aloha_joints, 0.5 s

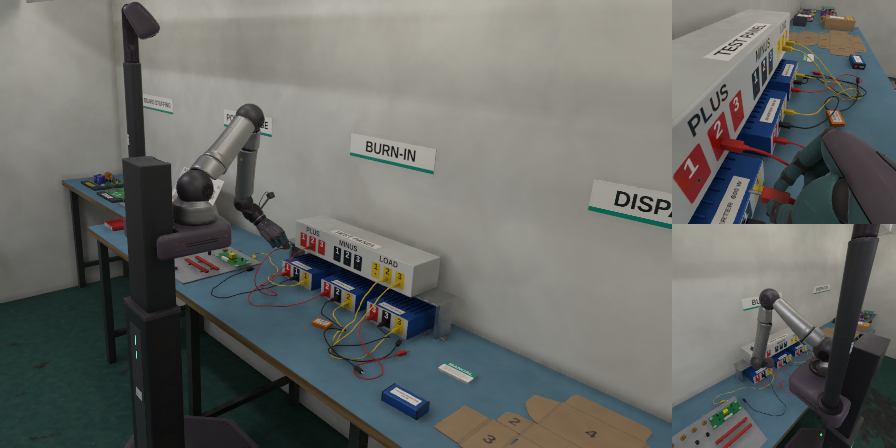R joints -19 54 14 115 94 -59 32, 479 67 175, 54 -4 -84, -8 -100 0, 1, tips 15 35 124, 16 57 126, 7 45 63, -10 42 56, -22 42 51. Torso joints 856. Base. Camera -727 -1516 887, 65 70 -29, 74 -67 5
[-0.340, 0.947, 0.243, 1.999, 1.637, -1.035, 0.566, 0.01, 0.015, 0.035, 0.124, 0.016, 0.057, 0.126, 0.007, 0.045, 0.063, -0.010, 0.042, 0.056, -0.022, 0.042, 0.051, 0.856, 0.000, 0.000, 0.000]

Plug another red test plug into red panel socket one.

[-0.305, 0.972, 0.232, 1.873, 1.648, -1.021, 0.438, 0.00, 0.018, 0.052, 0.118, 0.019, 0.040, 0.119, 0.007, 0.045, 0.063, -0.011, 0.041, 0.057, -0.021, 0.042, 0.051, 0.856, 0.000, 0.000, 0.000]
